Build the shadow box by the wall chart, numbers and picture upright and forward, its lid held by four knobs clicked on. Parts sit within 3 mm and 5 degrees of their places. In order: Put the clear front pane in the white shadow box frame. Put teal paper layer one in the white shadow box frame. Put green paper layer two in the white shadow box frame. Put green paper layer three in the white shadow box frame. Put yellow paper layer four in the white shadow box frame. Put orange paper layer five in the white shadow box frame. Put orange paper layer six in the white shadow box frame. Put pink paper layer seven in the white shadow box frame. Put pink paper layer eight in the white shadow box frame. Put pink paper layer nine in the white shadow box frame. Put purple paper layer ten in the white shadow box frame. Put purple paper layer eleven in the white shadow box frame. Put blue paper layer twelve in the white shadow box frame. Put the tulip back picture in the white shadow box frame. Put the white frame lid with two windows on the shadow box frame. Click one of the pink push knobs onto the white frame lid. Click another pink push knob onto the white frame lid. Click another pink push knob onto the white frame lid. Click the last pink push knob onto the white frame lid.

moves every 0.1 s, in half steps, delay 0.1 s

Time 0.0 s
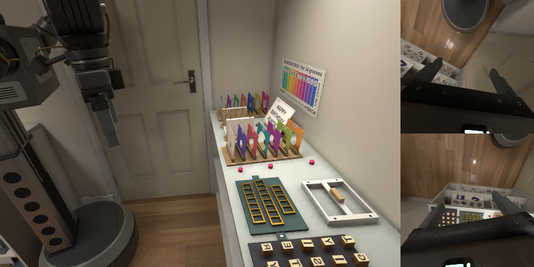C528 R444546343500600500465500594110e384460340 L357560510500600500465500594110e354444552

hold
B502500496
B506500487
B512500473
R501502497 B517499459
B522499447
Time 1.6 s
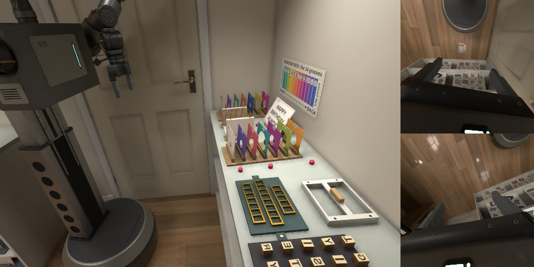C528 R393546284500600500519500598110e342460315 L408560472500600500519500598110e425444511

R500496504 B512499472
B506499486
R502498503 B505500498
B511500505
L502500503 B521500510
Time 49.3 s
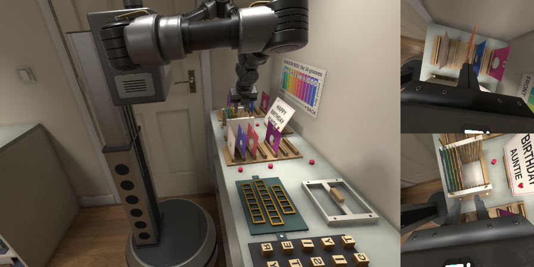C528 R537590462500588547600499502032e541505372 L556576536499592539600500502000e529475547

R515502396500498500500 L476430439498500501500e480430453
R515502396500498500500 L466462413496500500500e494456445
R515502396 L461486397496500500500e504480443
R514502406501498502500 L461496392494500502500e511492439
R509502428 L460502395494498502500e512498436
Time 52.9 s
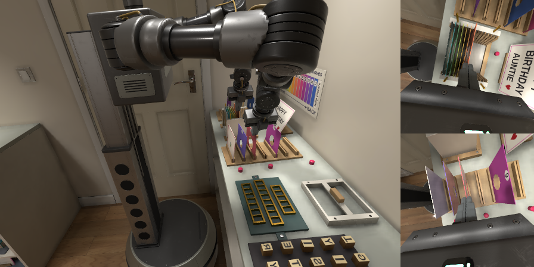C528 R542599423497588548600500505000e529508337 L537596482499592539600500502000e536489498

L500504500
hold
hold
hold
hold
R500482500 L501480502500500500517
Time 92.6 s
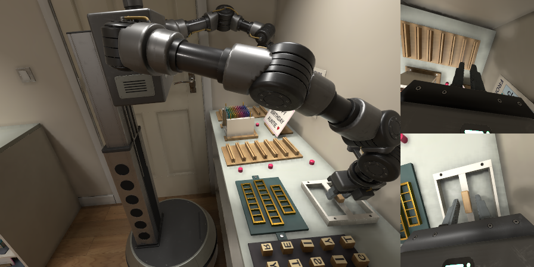C528 R588623359500591541600500500030e530525344 L583587544500599516600500502015e531493553

hold
hold
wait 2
R500482500
R499462506
R492442524
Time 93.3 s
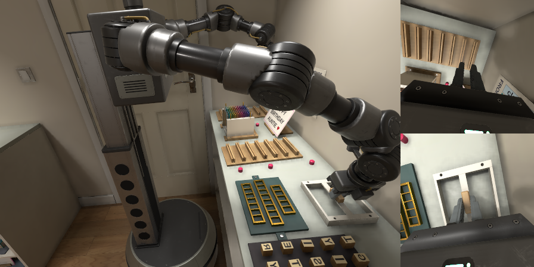C528 R588622359500591541600500500015e530524344 L583587544500599516600500502015e531493553

R479436549
R469440571
R464452589
R462460597
R462462597
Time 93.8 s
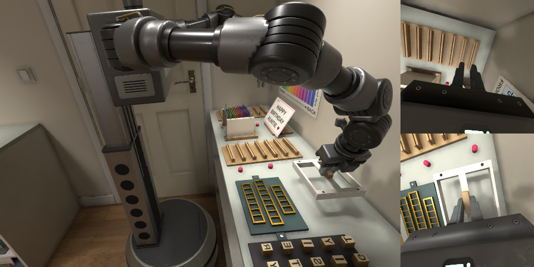C528 R583608373500591540600499500015e527510336 L583587544500599516600500502015e531493553

R461462596
R461462596500498500500
R462462597
R462462597
R461462596
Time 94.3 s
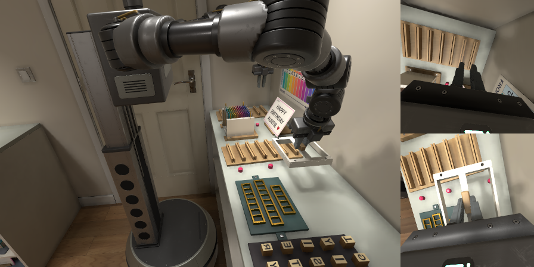C528 R573598398500592540600499501015e528504337 L583587544500599516600500502015e531493553

R461462596
R461462596
R462460597
R460460598
R460464598
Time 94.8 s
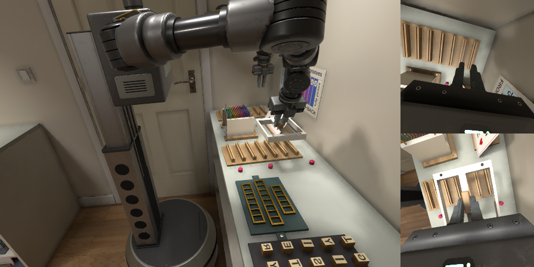C528 R564588423500592540600499501015e533500347 L583587544500599516600500502015e531493553

R460470598500498500500
R460476598
R460484598e520488584
R459492604
R458498602
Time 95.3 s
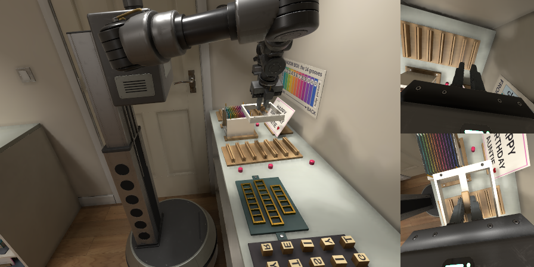C528 R553582449500592540600500502015e539496365 L583587544500599516600500502015e531492553

R459502604
R460502601
R460502601
R460504598
R462506593
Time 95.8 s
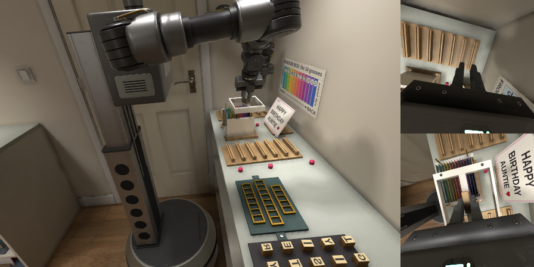C528 R543582476500592540600500502015e542498390 L583587544500599516600500502015e531492553

R472516565
R485526533
R495520510
hold
hold
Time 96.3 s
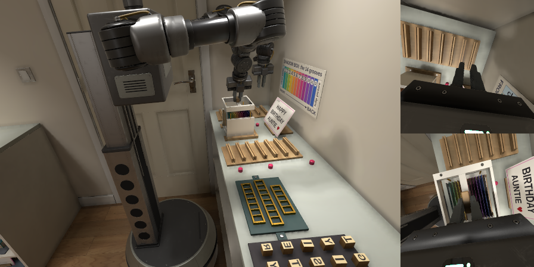C528 R537586490500592540600500502015e540502404 L583587544500599516600500502015e531493553

hold
R500500500
hold
hold
hold
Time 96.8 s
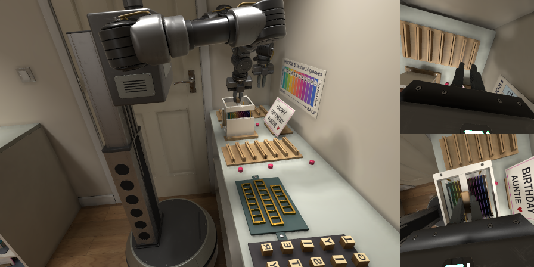C528 R537586490500592540600499502015e540502404 L583587544500599516600500502015e531492553

R500500500
R500504500500498500500
R500510500
R500512500
R499512498
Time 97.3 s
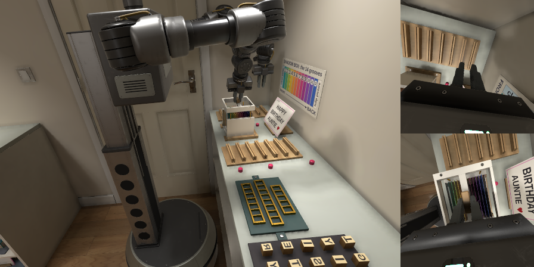C528 R538587490499592540600500502015e540503404 L583587544500599516600500502015e531492553

R499512498
R499512498
R500510500
R500510500
R500510500
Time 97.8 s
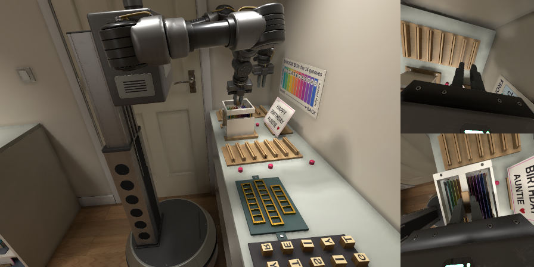C528 R538591490499592540600500503015e540505404 L583587544500599516600500502015e531492553

R500512500
R500512500
R500512500
R500510500
R499510498e502500506
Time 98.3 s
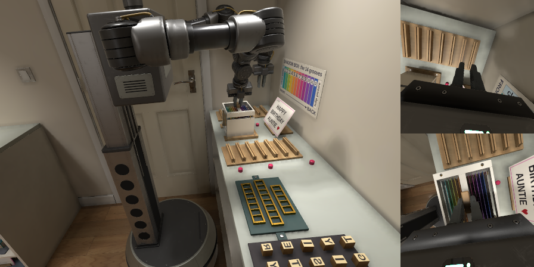C528 R538594490499592540600500502015e540508405 L583587544500599516600500502015e531492553

R499512498
R500512500
R500510500
hold
R500500500 L500500500
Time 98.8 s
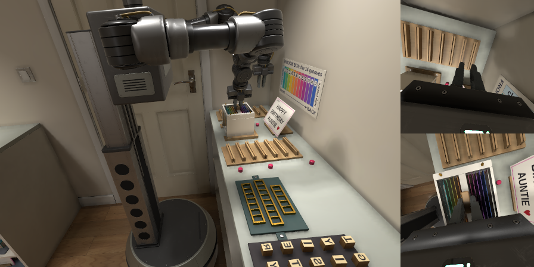C528 R538596490499591540600499503015e540508405 L583587544500599516600500502015e531492552

hold
hold
hold
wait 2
R500500500500500500523 L498500494500506500523
R500498500 L496502486498514501500
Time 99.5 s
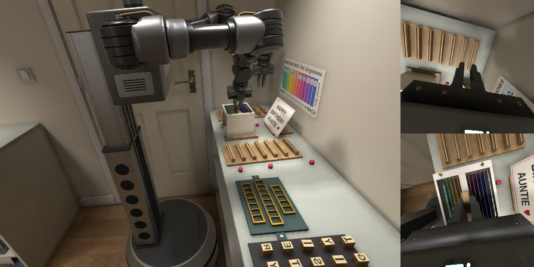C528 R538596490500591540600499502015e540508405 L583587544500599516600500502015e531492553

R499482498 L491502475497524502500
R500464496 L489502467497534502500
R506458468 L487500461497538502500
R513464438 L487500461498540504500e500502500
R521478409 L489502460498540504500e499506503
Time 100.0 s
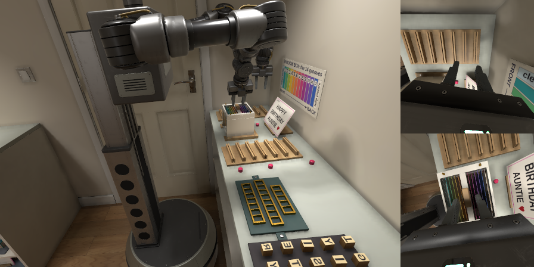C528 R538590486500592540600499502038e541504402 L580587536502599513597501476038e531491553

R524492395503500501500 L489504460498540504500e500502500
R523506391 L487502461497538502500e501492494
R523518393 L487500461495538503500
R520530397501500502500 L487500461495540503500
R519542403503500501500 L485502462498540504500
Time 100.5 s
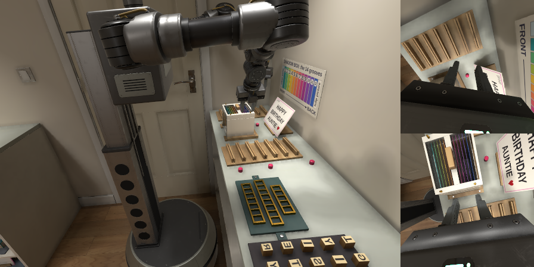C528 R544590459500591542600499502038e541502376 L577588526503600509582503443038e531490552

R520552405 L487502461497540502500
R523556405503500501500 L489502460497540502500
R520556405e475532426 L487502461497540502500
R519556406e472526430 L485502462496538505500
R520554407502500499500e470526434 L485502462496538505500
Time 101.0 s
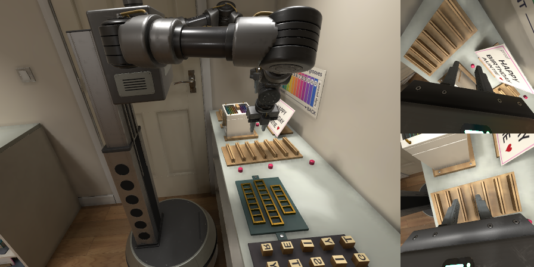C528 R549603434499590544600500502038e536511353 L574588516504600505556503417038e532489549

R519558406503500501500e467532436 L487504464498540504500
R521552409e470524445 L490500466497540502500
R517552411 L489504471497538502500
R514540432502500499500 L490504476495538503500e503514498
R512524455 L492506476495536503500e505512497
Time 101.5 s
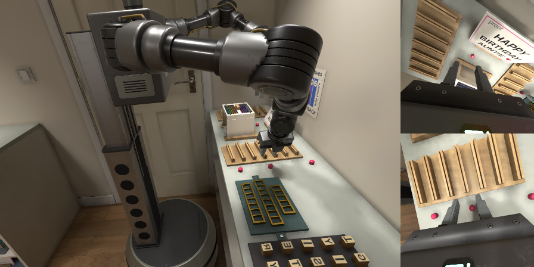C528 R554617411499589545600500503038e528518338 L571589507502600502524502403038e533488545

R505514478 L488520474497530502500e509520487
R503504493 L488534470498524501500e511524479
R500500500 L491554475498514501500e512538478
L497572483
L497580492
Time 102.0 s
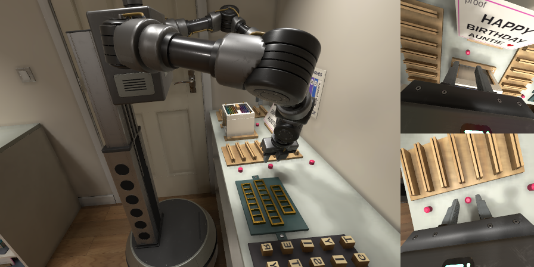C528 R555620406499589546600500503038e526519335 L568598500500600500502500400038e535494541

L499578498
L498566501
L500550500
L500528500
hold
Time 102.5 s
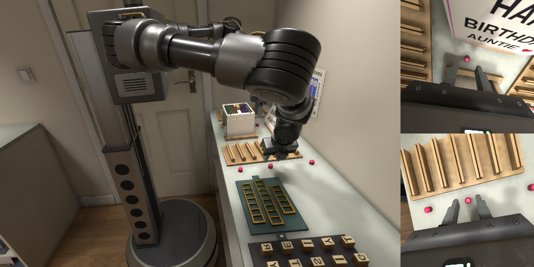C528 R555620406499589545600500503038e526519335 L568615500500600499503499400038e537507538

L500500500
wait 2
R500508500 L500508500
R500516500 L500518500
R498526501 L498530501
R500532500 L500538500
